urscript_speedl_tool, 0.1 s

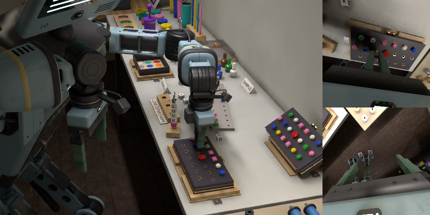R -153 567 805, 0 100 0, -23 0 -97, 110. L 112 745 1100, 0 100 0, 23 0 -97, 14. Base. Camera 827, 0 50 87, 100 0 0

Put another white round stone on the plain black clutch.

speedl(in_tool([0.000, 0.000, 0.000, 0.00, 0.00, 0.00]), a=5) # right
rq_move(0) # right
speedl(in_tool([-0.007, 0.000, 0.036, 0.00, 0.00, 0.00]), a=5) # left
rq_move(254) # left
set_base([0.000, 0.000, 0.00])
